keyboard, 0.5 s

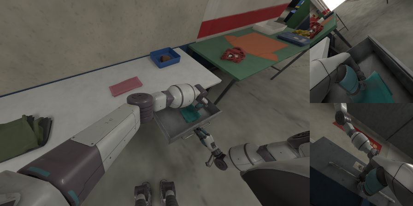R 335 806 295, -42 41 81, -19 -91 36, 0, tips 22 50 152, 31 64 154, 6 63 153. L 367 769 483, -18 98 -9, -86 -21 -46, 1, tips 22 -41 153, 30 -62 155, 8 -62 154. Base. Head -6 54. Camera 1486, 0 81 58, 100 0 0

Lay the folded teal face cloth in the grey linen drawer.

L> d8 f7 w4 i1 q2 l1 x1
